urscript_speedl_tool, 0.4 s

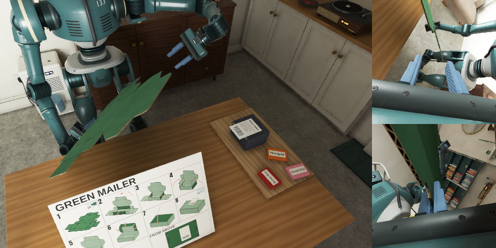R -370 827 758, 69 -68 26, 72 64 -26, 3. L -26 562 846, -77 62 -17, -55 -49 68, 45. Base. Camera 1688, 3 74 67, 100 -4 0

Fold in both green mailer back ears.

speedl(in_tool([-0.020, 0.048, 0.040, 0.00, 0.39, -0.61]), a=5) # right
rq_move(254) # right
speedl(in_tool([0.004, -0.003, 0.008, 0.00, 0.00, 0.00]), a=5) # left
rq_move(150) # left
set_base([0.000, 0.000, 0.000])
